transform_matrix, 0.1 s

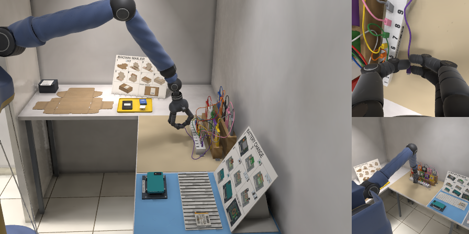R 340 -1051 92, 7 -18 -98, -41 89 -20, 0, tips 0 -12 158, 15 6 158, -15 12 161. Base. Camera -1538 -1182 1012, 91 8 -42, 10 -99 3
matrix: -0.908 -0.414 0.072 0.340 -0.420 0.889 -0.183 -1.051 0.012 -0.197 -0.980 0.092; gripper: 0.000; thumb: 0.000 -0.012 0.158; index: 0.015 0.006 0.158; middle: -0.015 0.012 0.161
base: 0.000 0.000 0.000

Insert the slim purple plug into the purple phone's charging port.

matrix: -0.720 -0.682 0.123 0.331 -0.680 0.661 -0.316 -1.069 0.135 -0.312 -0.941 0.114; thumb: 0.000 -0.005 0.154; index: 0.015 0.003 0.157; middle: -0.015 0.004 0.157
